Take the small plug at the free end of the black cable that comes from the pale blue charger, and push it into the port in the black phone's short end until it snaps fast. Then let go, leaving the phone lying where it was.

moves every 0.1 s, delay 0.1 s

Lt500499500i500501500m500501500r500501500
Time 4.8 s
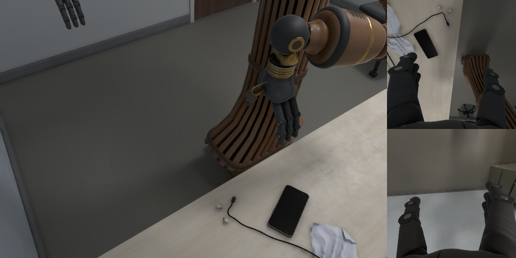C548 R396621488500600500555500416126t500425645i523574647m500574647r477574647e464590533 L547638385500600500445500584126t500576645i523426647m500426647r477426647e628592410

L502502499500505500500t500491500i500509500m500509500r500509500
L505507496500512500500t500488500i500512500m500512500r500512500
L508511493500519500500t500489500i500511500m500511500r500511500
R501499500 L510514492500525500500t500491500i500510500m500510500r500510500
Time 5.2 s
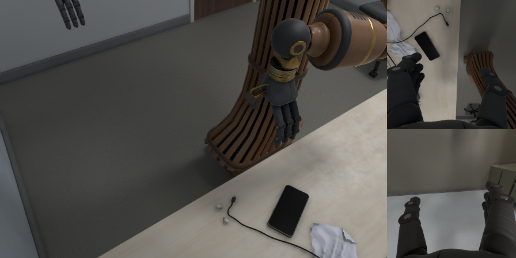C548 R396621488500600500555500416126t500425645i523574647m500574647r477574647e464590533 L549641384500600500460500592110t500565645i523438647m500438647r477438647e630591410

L511516491500528500500t500493500i500504500m500504500r500504500
L512517490500529500500i500504500m500504500r500504500
L512516490500529500500t500497501i500504500m500504500r500504500
L511516490500528500500t500502500i500502500m500502500r500502500
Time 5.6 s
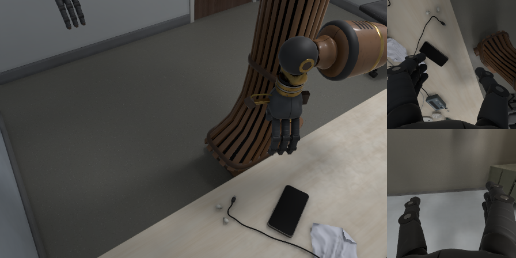C548 R396621488500600500555500416126t500425645i523574647m500574647r477574647e464590533 L554649379500600500503500600097t500559646i523444647m500444647r477444647e634588410

L511517491500528500500t500499500
L511517491500529501500t500487500i500507500m500507500r500507500
L512516490500529501500t500498499i500499500m500499500r500499500
L512516490499529500500t500493500i500503500m500503500r500503500
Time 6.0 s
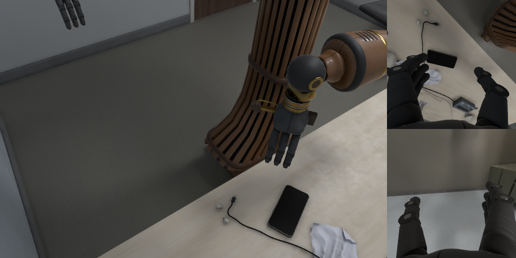C548 R396621488500600500555500416126t500425645i523574647m500574647r477574647e464590533 L559656375500600501546500589088t500553646i523448647m500448647r477448647e636587411

L511517491499529500500t500504499i500496500m500496500r500496500
L511518492500529500500t500504499
L510518492500529500500
L509519493500529500500
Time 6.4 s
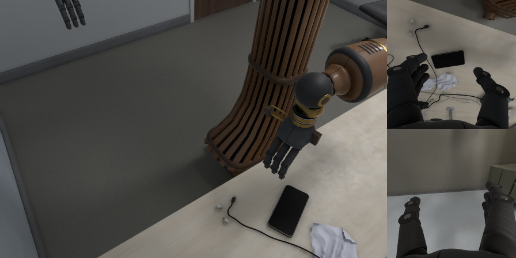C548 R396621488500600500555500416126t500425645i523574647m500574647r477574647e464590533 L564665371500600500583500556095t500557645i523444647m500444647r477444647e637589413

L509520494500529500500
L509520494499529500500
L510520493499529500500
L510520493500528500500
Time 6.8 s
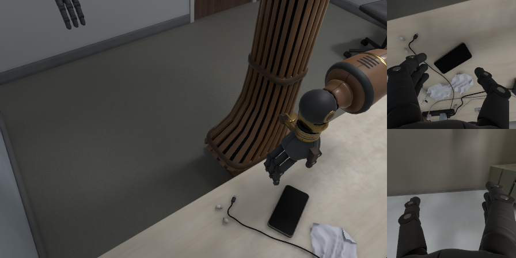C548 R396621488500600500555500416126t500425645i523574647m500574647r477574647e464590533 L568675368500600500599500515096t500558645i523444647m500444647r477444647e636594416

L509520494500528500500
L509520494500529500500
L509520493499529500500
L509520494499529500500
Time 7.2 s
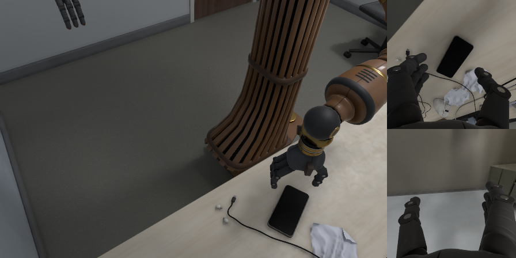C548 R396621488500600500555500416126t500425645i523574647m500574647r477574647e464590533 L572683365500600500597500476096t500558645i523444647m500444647r477444647e633599419

L508518495500526500500
L507515495500521500500
L505509497499513500500
L502503499499505500500
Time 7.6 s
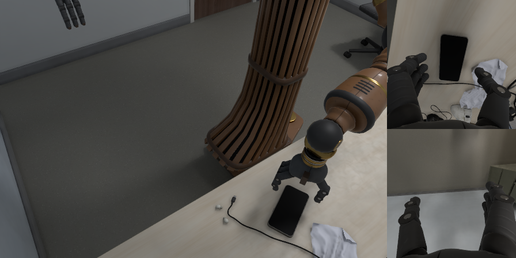C548 R396621488500600500555500416126t500425645i523574647m500574647r477574647e464590533 L575689363500600500585500447096t500558645i523444647m500444647r477444647e631602420

L500500500500501500500
hold
Lt500499500i500501500m500501500r500501500
L500508501
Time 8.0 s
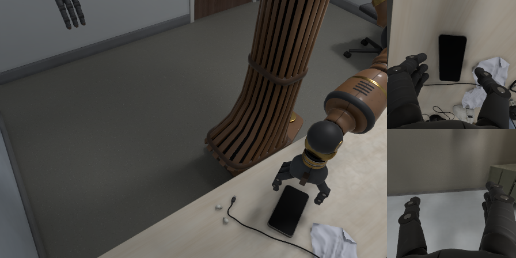C548 R396621488500600500555500416126t500425645i523574647m500574647r477574647e464590533 L574690363500600500584500446095t500557645i523444647m500444647r477444647e631602420

L500520501
L500528500
L499530500
L499525500
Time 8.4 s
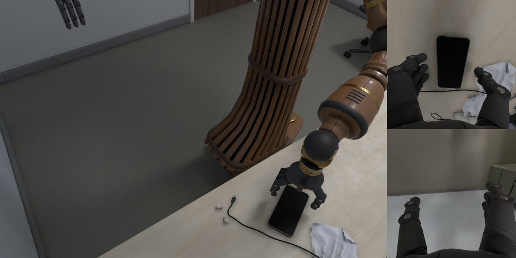C548 R396621488500600500555500416126t500425645i523574647m500574647r477574647e464590533 L574701363500600501585501447094t500557645i523445647m500445647r477445647e624609424

L500517500
L501509501
L501503501
hold
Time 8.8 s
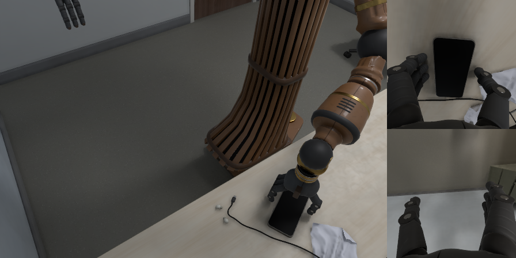C548 R396621488500600500555500416126t500425645i523574647m500574647r477574647e464590533 L574706363500600500585500447094t500557645i523445647m500445647r477445647e621611425

hold
hold
L500501500
L500502500
L500502500
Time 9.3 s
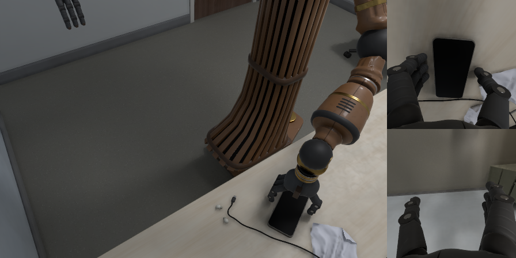C548 R396621488500600500555500416126t500425645i523574647m500574647r477574647e464590533 L574706363500600500585500447094t500557645i523445647m500445647r477445647e621611425

L500503500
L500503500
L500503500
L500503500
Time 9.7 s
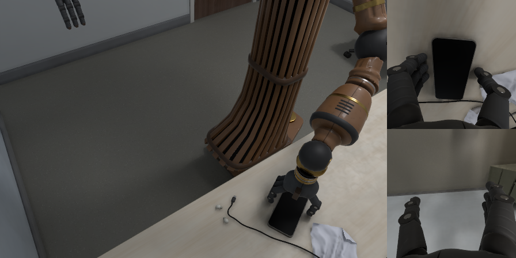C548 R396621488500600500555500416126t500425645i523574647m500574647r477574647e464590533 L574707363500600500584500447094t500557645i523445647m500445647r477445647e620612425

L500500500
hold
L501500500
hold
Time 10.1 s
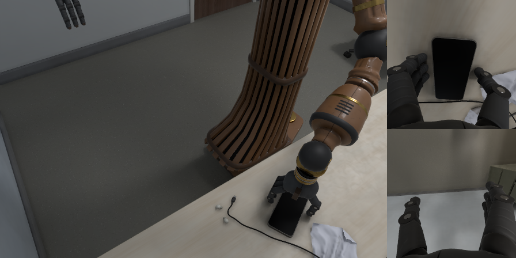C548 R396621488500600500555500416126t500425645i523574647m500574647r477574647e464590533 L574707363500600500585501447094t500557645i523445647m500445647r477445647e620612425

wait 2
Lt500498500i500502500m500502500r500502500
Lt500490500i500510500m500510500r500510500
Lt500489500i500511500m500511500r500511500
Lt500490500i500511500m500511500r500511500
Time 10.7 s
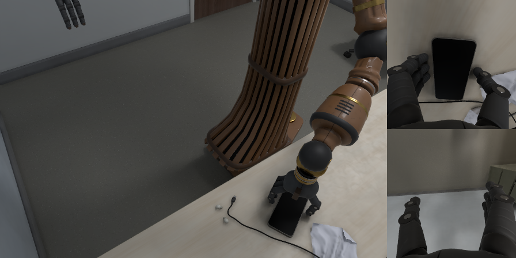C548 R396621488500600500555500416126t500425645i523574647m500574647r477574647e464590533 L574707363500600500585500447081t500550645i523452647m500452647r477452647e620612425

Lt500493500i500505500m500505500r500505500
Lt500507500i500500499m500500499r500505500
Lt500501501i500502500m500502500r500502500
Lt500492500i500506500m500506500r500505500
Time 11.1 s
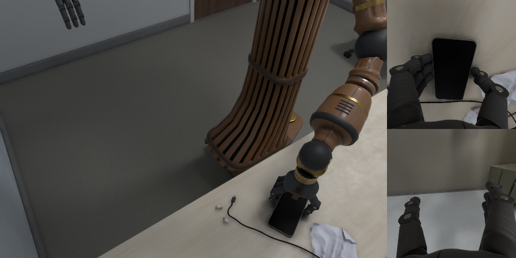C548 R396621488500600500555500416126t500425645i523574647m500574647r477574647e464590533 L574707363500600500585500447078t500551645i523455646m500455646r477455647e620612425

Lt500483500i500509500m500509500r500509500
L500501500t500485499
Lt500482498i500512499m500512499r500513499
Li500513499
Lm500513499
Li500512499m500512499
L501501500
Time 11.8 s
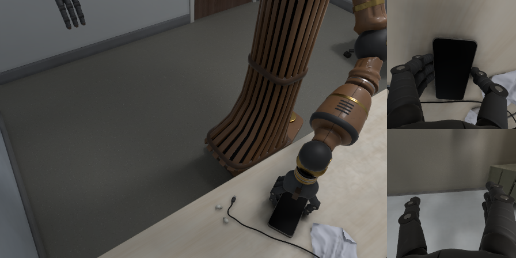C548 R396621488500600500555500416126t500425645i523574647m500574647r477574647e464590533 L574707363499600500585501447073t500548645i523457646m500457646r477457647e620612425

hold
L501496500
L501489500
L499484500498504498500
L499482500496510496500
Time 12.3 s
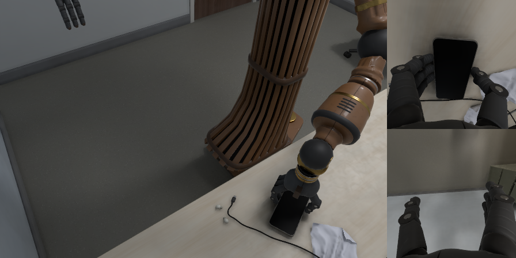C548 R396621488500600500555500416126t500425645i523574647m500574647r477574647e464590533 L574704363501600499583499445073t500548645i523458646m500458647r477458647e622611425

L500484501494513495500
L499487502493515494500
L499489503494515494500
L499489503494515494500
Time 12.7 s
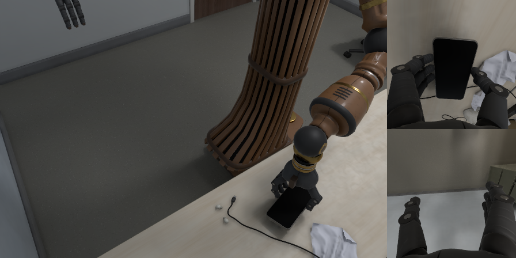C548 R396621488500600500555500416126t500425645i523574647m500574647r477574647e464590533 L574698363508599489569487429073t500548645i523458646m500458647r477458647e626610427

L499489502493515493500
L499489504493515493500
L499488504493515493500
L500488505493514492500
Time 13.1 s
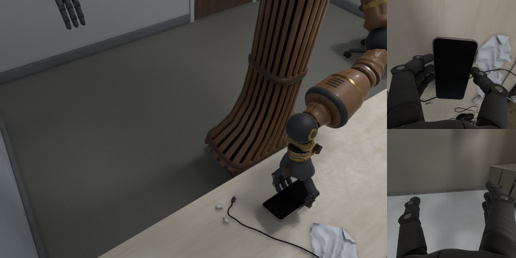C548 R396621488500600500555500416126t500425645i523574647m500574647r477574647e464590533 L574693365515595474545470416073t500548645i523458646m500458647r477458647e629611430

L499489505493514492500
L499489506493514491500
L499488506493513491500
L499488507492512490500
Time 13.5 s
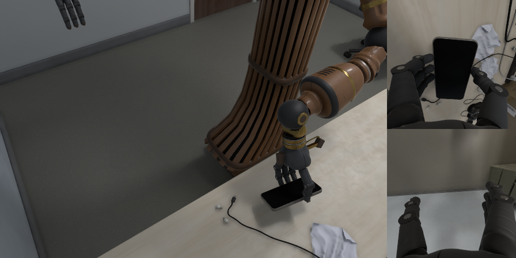C548 R396621488500600500555500416126t500425645i523574647m500574647r477574647e464590533 L574688367521589461522456413073t500548645i523458646m500458647r477458647e630613435

L499489508492512489500
L499488509492512489500
L498488509492510488500
L498489510492508487500
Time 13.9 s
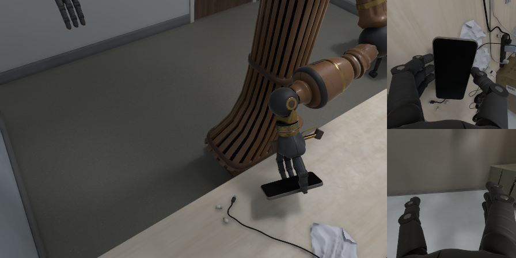C548 R396621488500600500555500416126t500425645i523574647m500574647r477574647e464590533 L573683370529579446499444417073t500548645i523458646m500458647r477458647e629618443

L498490511493507486500
L498491512493505484500
L498492511494503483500
L498494510496502483500
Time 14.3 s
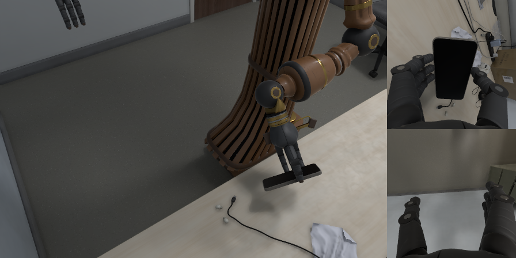C548 R396621488500600500555500416126t500425645i523574647m500574647r477574647e464590533 L573679374540567438481440423073t500548645i523458646m500458647r477458647e621625455

L497496508497501483500
L497498508498500482500
L498499507499499482500
L498499506499499483500
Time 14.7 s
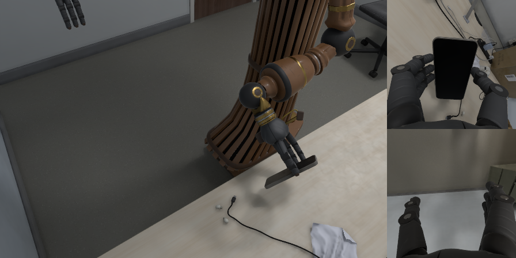C548 R396621488500600500555500416126t500425645i523574647m500574647r477574647e464590533 L572678377556552436465445424073t500548645i523458646m500458647r477458647e609630462

L498500505500499483500
L499502505501499482500
L499503504502500482500
L499503503502500483500
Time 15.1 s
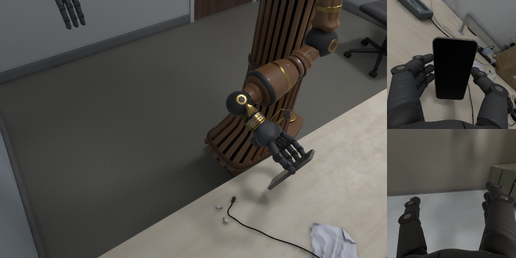C548 R396621488500600500555500416126t500425645i523574647m500574647r477574647e464590533 L572679379569536437452458423073t500548645i523458646m500458647r477458647e598631463

L499503502503500483500
L499503502503500483500
L499503502503500483500
L500503502504501483500
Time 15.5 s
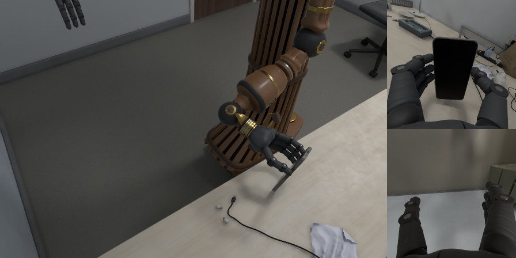C548 R396621488500600500555500416126t500425645i523574647m500574647r477574647e464590533 L571680380576519438443475422073t500548645i523458646m500458647r477458647e589631462

L500504501504501483500
L500505501504501483500
L500506501504500486500
L500507501503500490500
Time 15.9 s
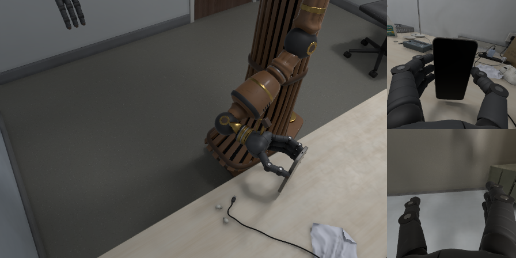C548 R396621488500600500555500416126t500425645i523574647m500574647r477574647e464590533 L571682381578503438438495422073t500548645i523458646m500458646r477458647e581630459

L500508500502500494500
L501508500
L501505500
hold
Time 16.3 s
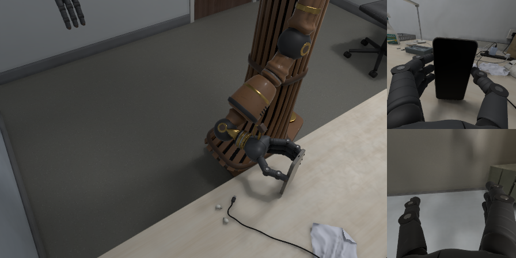C548 R396621488500600500555500416126t500425645i523574647m500574647r477574647e464590533 L572685380578500438438500422073t500548645i523458646m500458646r477458647e577629457

hold
hold
hold
L500501500
L500503500
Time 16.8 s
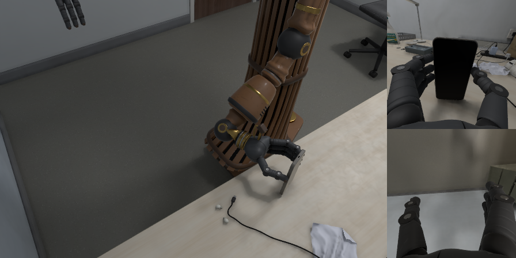C548 R396621488500600500555500416126t500425645i523574647m500574647r477574647e464590533 L572686380579500438438500421073t500548645i523458646m500458646r477458647e577629456

L500503500
L500502501
L500503501
L500499500
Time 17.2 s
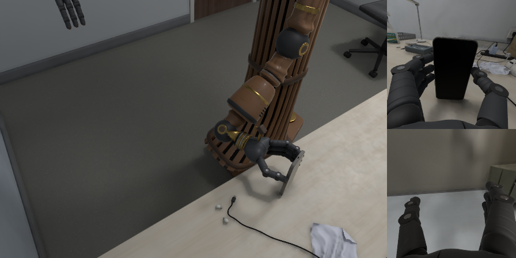C548 R396621488500600500555500416126t500425645i523574647m500574647r477574647e464590533 L571686381579500438438500421073t500548645i523458646m500458646r477458647e575628456

hold
L501500500
hold
hold
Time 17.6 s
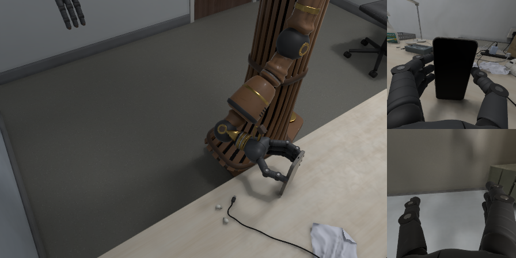C548 R396621488500600500555500416126t500425645i523574647m500574647r477574647e464590533 L571686380579500438438500421073t500549645i523458646m500458646r477458647e576629456

hold
Lt500482499i500510499m500510499r500510499
Lt500491500i500505500m500505500r500505500
Lt500501500i500499500m500499500r500499500
Lt500502500i500498500m500498500r500498500
Lt500503500i500497500m500497500r500497500
L500500500t500503500i500496500m500496500r500496500
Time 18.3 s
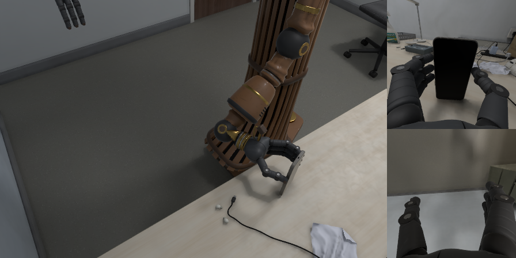C548 R396621488500600500555500416126t500425645i523574647m500574647r477574647e464590533 L572686381579500438438500421077t500551645i523456647m500456647r477456647e576629456

Lt500508500i500490500m500490500r500490500
Lt500510500i500487500m500487500r500487500
Lt500506500
hold
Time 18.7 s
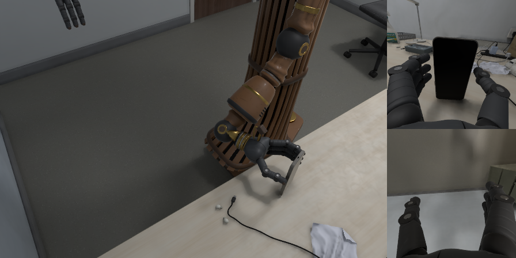C548 R396621488500600500555500416126t500425645i523574647m500574647r477574647e464590533 L572687381579500438438500421095t500558645i523446647m500446647r477446647e576629456

hold
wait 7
Li500499500r500499500
Lt500503500i500492499m500497500r500491499
Lt500509501i500476495m500491501r500478496
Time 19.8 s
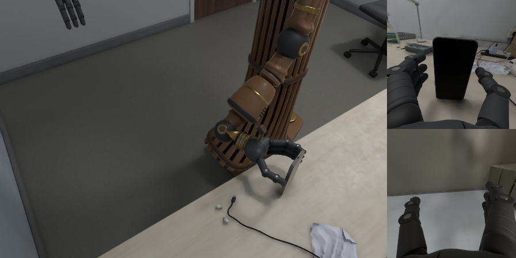C548 R396621488500600500555500416126t500425645i523574647m500574647r477574647e464590533 L571687381579500438438500421100t500560645i523440647m500442647r477440647e576629456

Lt500513500i500465489m500487500r500467490
Lt500512500i500467486m500488500r500470487
Li500479487m500492499r500479488
Lt500505500i500489492
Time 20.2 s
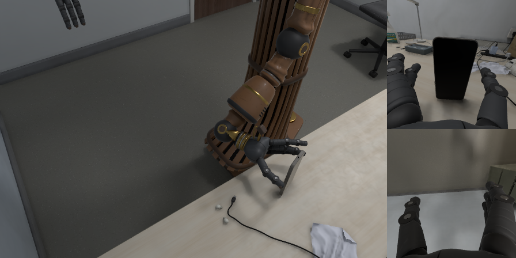C548 R396621488500600500555500416126t500425645i523574647m500574647r477574647e464590533 L571687381579500438438500421126t500574645i523401632m500426647r477403634e576629456

Lm500499500r500494495
Li500496496r500495496
L499499501t500495499i500497497m500506500
L494497505t500488499i500498498m500512500
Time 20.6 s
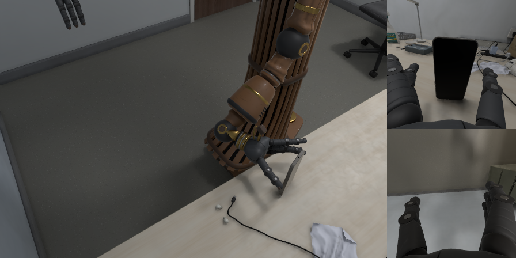C548 R396621488500600500555500416126t500425645i523574647m500574647r477574647e464590533 L571686381579500438438500421126t500574646i523400631m500427647r477398629e576629456

L488496510499501500500t500489499m500512500
L484495512498503503500t500491499m500511499
L484494512497505507500t500492500m500511500
L488495509495507510500t500493500m500512500
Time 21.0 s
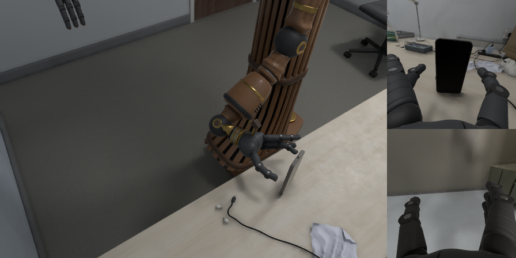C548 R396621488500600500555500416126t500425645i523574647m500574647r477574647e464590533 L564684386575504434434493425098t500561645i523400632m500445647r477397629e576630462

L490496506494510512500t500494500m500512500
L490496504495511513500t500493499m500512496
L489495504495512512500t500492499m500512491
L488495504495513511500t500492500m500514485
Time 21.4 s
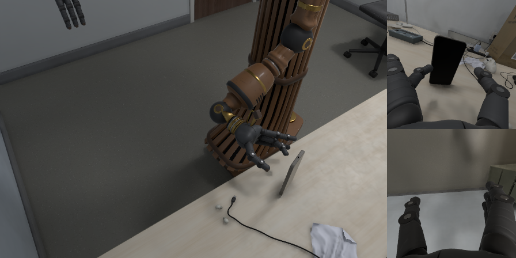C548 R396621488500600500555500416126t500425645i523574647m500574647r477574647e464590533 L559683387561511422426474439073t500553645i523400632m500462640r477397629e585632472

L487495504495514511500t500491499m500512488
L485494503495514510500t500491496m500510493
L485495502496515509500t500490492m500510498
L485495502497516509500t500491489m500506499
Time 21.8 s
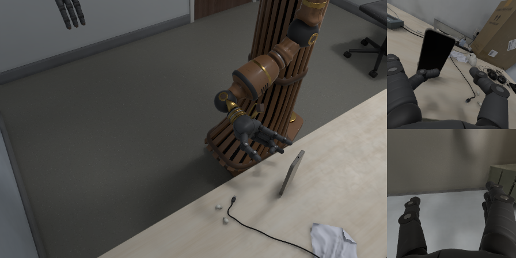C548 R396621488500600500555500416126t500425645i523574647m500574647r477574647e464590533 L553681388543514411420460455052t500543642i523400632m500473631r477397629e592632480

L484495501497516508500t500487487m500506499
L484495500496516507500t500489491m500504500
L484495500497517506500t500491495m500503500
L485496499498518505500t500494499
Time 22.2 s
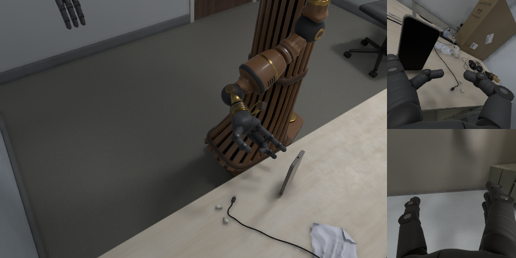C548 R396621488500600500555500416126t500425645i523574647m500574647r477574647e464590533 L545679388519513403417449477032t500529629i523400632m500479631r477397629e599631486

L485496498497518504500t500495500
L486496497498518502500t500496500m500501499r500501501
L486497497498518501500t500494498i500499499m500506497r500503503
L487497497498518501500t500499500i500498498m500502500r500501500
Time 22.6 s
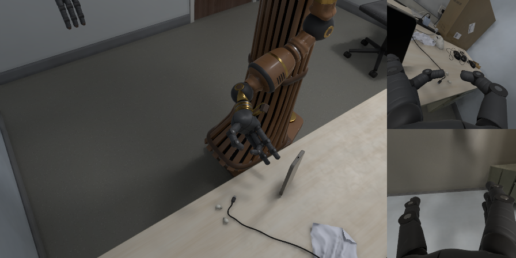C548 R396621488500600500555500416126t500425645i523574647m500574647r477574647e464590533 L537677387488510401416445505023t500523628i523400632m500483629r477398630e606630486

L488497496499518500500t500496499i500499499m500506498r500503502
L489498495499518498500t500499501i500497497m500497502r500499499
L490499495499518497500i500496496r500498498
L490498495499518496500i500496496r500497498
